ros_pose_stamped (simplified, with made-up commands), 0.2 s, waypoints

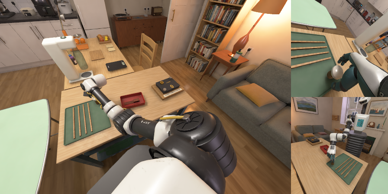R 666 -154 836, 0 0 -100, 94 34 0, 66, tips 15 6 124, 24 87 125, 6 87 125, -10 41 66, -21 39 59. Base. Head -47 48. Camera 69 -60 1427, 42 -48 -77, -73 -69 3
pose: {position: {x: 0.6662, y: -0.1536, z: 0.8355}, orientation: {x: -0.574, y: -0.819, z: -0.001, w: 0.000}}
gripper: {position: 0.0660}
thumb: {thumb_x: 0.0147, thumb_y: 0.0058, thumb_z: 0.1243}
index: {index_x: 0.0242, index_y: 0.0866, index_z: 0.1251}
middle: {middle_x: 0.0063, middle_y: 0.0871, middle_z: 0.1251}
ring: {ring_x: -0.0098, ring_y: 0.0407, ring_z: 0.0663}
little: {little_x: -0.0213, little_y: 0.0387, little_z: 0.0593}
base: {forward: 0.0000, left: 0.0000, turn_left: 0.000}
head: {pan: -0.814, tilt: 0.839}

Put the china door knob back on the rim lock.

pose: {position: {x: 0.6663, y: -0.1536, z: 0.8317}, orientation: {x: -0.574, y: -0.819, z: -0.001, w: 0.000}}
gripper: {position: 0.0658}
thumb: {thumb_x: 0.0148, thumb_y: 0.0067, thumb_z: 0.1242}
index: {index_x: 0.0242, index_y: 0.0868, index_z: 0.1251}
middle: {middle_x: 0.0063, middle_y: 0.0870, middle_z: 0.1251}
ring: {ring_x: -0.0098, ring_y: 0.0407, ring_z: 0.0664}
little: {little_x: -0.0206, little_y: 0.0389, little_z: 0.0585}
head: {pan: -0.812, tilt: 0.839}
